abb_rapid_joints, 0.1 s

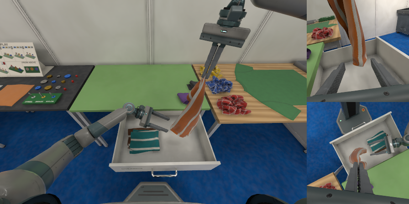R joints 114 44 -93 105 121 -98 -82, 519 -212 1202, -15 10 -98, 56 83 0, 3. L joints 35 24 -56 90 103 -57 -72, 509 -85 833, -19 -91 -38, -98 20 -1, 75. Torso joints 745. Base. Head 0 48. Camera 134 -1 1468, 67 0 -75, 0 -100 0
T_ROB_R: MoveAbsJ [114.4,44.2,-92.8,105.3,120.8,-97.8,-81.9], vmax, fine, tool0;
T_ROB_R: g_MoveTo 3.1;
T_ROB_L: MoveAbsJ [35.2,24.3,-56.0,90.0,103.2,-56.7,-72.0], vmax, fine, tool0;
T_ROB_L: g_MoveTo 75.4;
Set_torso [744.8];
Set_base [0.0,0.0,0.0];
Set_head [0.1,48.0];

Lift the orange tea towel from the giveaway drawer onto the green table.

T_ROB_R: MoveAbsJ [114.4,44.2,-92.7,105.3,120.8,-97.8,-81.9], vmax, fine, tool0;
T_ROB_R: g_MoveTo 0.4;
T_ROB_L: MoveAbsJ [36.3,21.9,-57.7,87.9,103.2,-56.7,-72.6], vmax, fine, tool0;
T_ROB_L: g_MoveTo 72.4;
Set_base [-0.1,-0.1,0.0];
